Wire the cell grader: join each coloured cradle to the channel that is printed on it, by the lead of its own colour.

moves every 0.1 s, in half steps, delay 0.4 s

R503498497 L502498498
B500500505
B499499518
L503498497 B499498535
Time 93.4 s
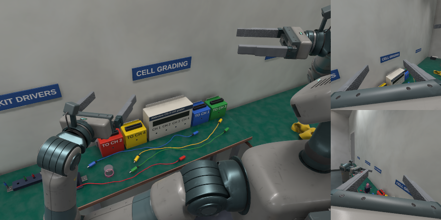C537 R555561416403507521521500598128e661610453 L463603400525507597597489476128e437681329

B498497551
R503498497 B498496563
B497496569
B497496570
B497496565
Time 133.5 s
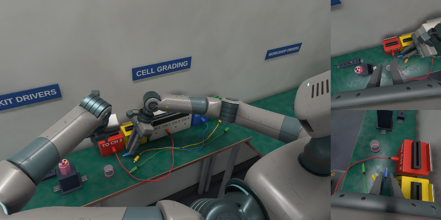C537 R463702431462590480454500589024e574651447 L444657403483589543593499537029e427602295

R502500498500500500476
hold
hold
hold
hold
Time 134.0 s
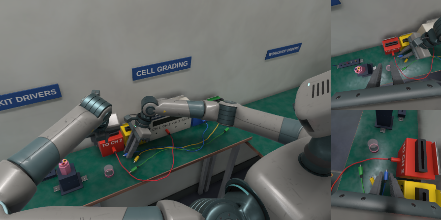C537 R462705430462590480454500589023e573653446 L445656403483588543593499537029e427602295

hold
R502484500
R504468501500502500500
R506446499500506500500e497480505
R515436497501514496500
R521438497503524495500
R530446494504532491500
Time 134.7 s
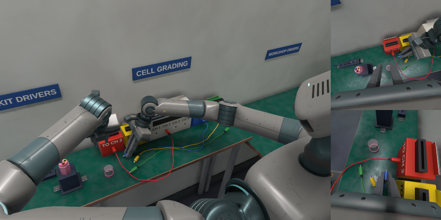C537 R462703430462590480454500589014e573652446 L444657403483589543593499537029e427602295

R534458495505540489500
R538468496503544488500
R539476499502548490500
R543482501502548492500
R544486506501548494500
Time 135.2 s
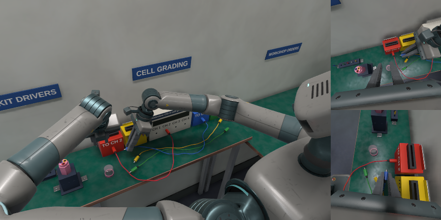C537 R466692430463592489470500595014e574646449 L444656403483588543593499537029e427602295

R543490508499550496500
R543492510498550498500
R543496512498550498500
R544500514500550500500
R544502516500550502500e517520506
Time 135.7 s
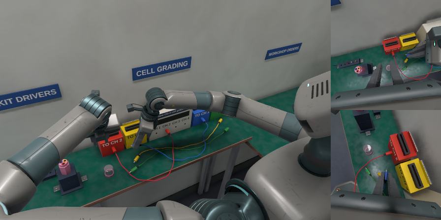C537 R474688430466594502503500600014e577644451 L444656403483589543593499537029e427602295

R545504518502550502500
R547506521501550504500
R548508523503550505500
R548510523503548505500
R550510525505548505500
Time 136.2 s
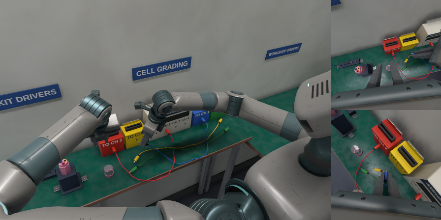C537 R482689433469594513538500592014e581646453 L444656403483589543593499537029e427602295

R549512529505548505500
R551514530505550505500e520498513
R551514530505548505500e518474518
R544514532507544504500e514460520
R535514535505538503500e513470515
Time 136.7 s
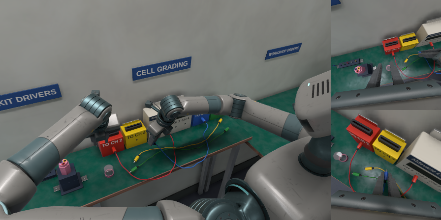C537 R492691438472593525568500574014e586650455 L444657403483589543593499537029e427602295

R521514535503528503500
R511512535502520502500
R502510529502510500500
R498508520
R497502512
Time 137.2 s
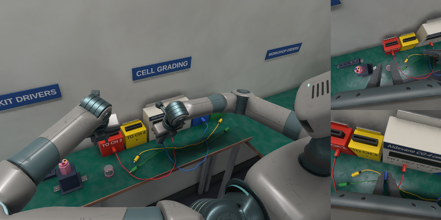C537 R500694445478591536587500550014e589646458 L444656403483588543593499537029e427602295

R499500504
hold
hold
R498496508
R492496517
